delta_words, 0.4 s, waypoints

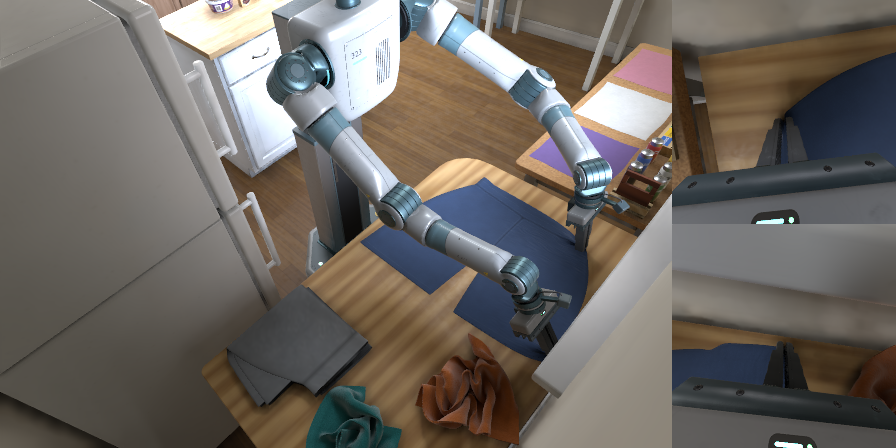R 410 1083 429, 39 82 -41, -72 0 -69, 4. L 588 1085 757, 14 98 -15, -72 0 -69, 10. Base. Camera 1882, -9 76 64, 99 12 0

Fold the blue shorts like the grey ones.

R left 23 up 43 away 25 tipaway 1 open 2 L left 9 up 23 away 9 tipaway 0 close 4 B500500500
